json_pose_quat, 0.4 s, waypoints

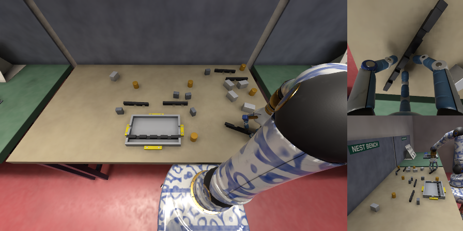R 295 -217 888, -1 0 -100, 90 -43 -1, 39, tips 0 -28 147, 24 14 147, -24 14 147. Base. Head 0 55. Camera 12 151 1416, 57 0 -82, 0 -100 0
{"arm": {"position": [0.295, -0.217, 0.888], "rotation": [0.004, -0.844, -0.536, 0.006], "gripper": 0.039, "thumb": [0.000, -0.028, 0.147], "index": [0.024, 0.014, 0.147], "middle": [-0.024, 0.014, 0.147]}, "base": [0.000, 0.000, 0.000], "head": [0.001, 0.961]}

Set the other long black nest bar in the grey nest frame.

{"arm": {"position": [0.295, -0.217, 0.880], "rotation": [0.003, -0.844, -0.536, 0.005], "gripper": 0.013, "thumb": [0.000, -0.015, 0.147], "index": [0.014, 0.008, 0.147], "middle": [-0.014, 0.008, 0.147]}, "head": [-0.002, 0.960]}
